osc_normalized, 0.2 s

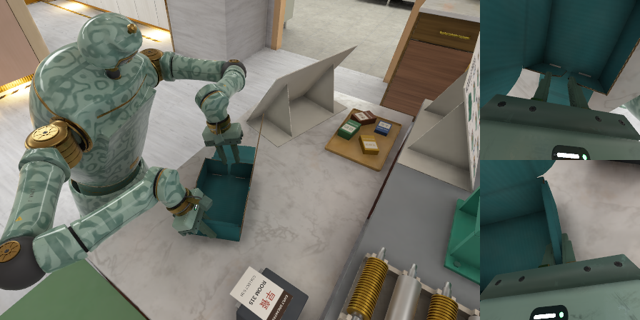R 605 -242 28, 51 7 -85, 14 -99 0, 9. L 579 -12 78, 26 -5 -97, -96 -15 -25, 33. Base. Camera 799 -593 702, -22 67 -71, 95 31 0

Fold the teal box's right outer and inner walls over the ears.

[0.000, 0.008, -0.048, 0.000, 0.000, 0.000, 0.86, 0.000, 0.000, 0.000, 0.000, 0.000, 0.000, 0.40, 0.000, 0.000, 0.000]
